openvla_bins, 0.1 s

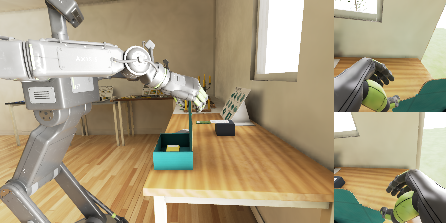R 71 -29 551, 24 56 79, 97 -10 -23, 33, tips 15 23 125, 21 71 126, 4 71 125, -13 71 122, -27 74 109. L 106 -108 946, 13 81 -57, -99 16 -1, 33, tips 15 -23 124, 21 -71 125, 4 -71 125, -13 -71 122, -27 -74 109. Base. Camera 360, -4 -98 -18

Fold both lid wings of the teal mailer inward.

128 131 129 128 128 128 88 128 128 128 128 128 128 128 128 128 128 128 128 128 128 128 128 132 129 128 128 128 87 128 128 128 128 128 128 128 128 128 128 128 128 128 128 128 128 128 128
